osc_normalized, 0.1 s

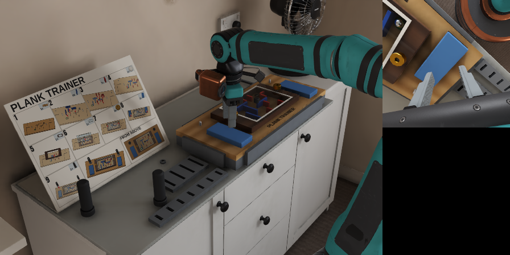R 462 85 135, 0 -1 -100, -97 23 -1, 46. Camera -563 661 792, 79 -35 -50, -42 -91 -3

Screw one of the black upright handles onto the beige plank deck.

[-0.063, 0.137, 0.004, 0.001, 0.001, 0.085, 0.16]
